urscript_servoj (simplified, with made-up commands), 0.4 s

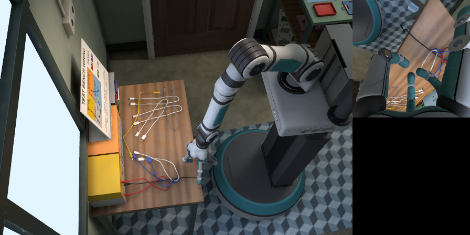R joints -22 49 120 -6 -1 46, 484 171 878, 18 7 -98, 93 -33 15, 23, tips 0 -19 132, 112 -36 130, 11 16 132, -11 15 133, -112 -36 130. Torso joints 849. Base. Camera 629 781 2360, -5 -49 -87, -99 11 0
servoj([-0.3811, 0.8627, 2.0935, -0.1000, -0.0114, 0.8086])
rq_move(219)
set_thumb([0.000, -0.019, 0.132])
set_index([0.112, -0.036, 0.130])
set_middle([0.011, 0.016, 0.132])
set_ring([-0.011, 0.015, 0.133])
set_little([-0.112, -0.036, 0.130])
set_torso([0.849])
set_base([0.000, 0.000, 0.0000])

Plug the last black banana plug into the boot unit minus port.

servoj([-0.3448, 0.8809, 1.9670, 0.0497, 0.1762, 0.3536])
rq_move(218)
set_thumb([0.000, -0.020, 0.133])
set_index([0.113, -0.037, 0.129])
set_ring([-0.011, 0.016, 0.133])
set_little([-0.112, -0.037, 0.130])
set_base([0.000, 0.000, -0.0005])
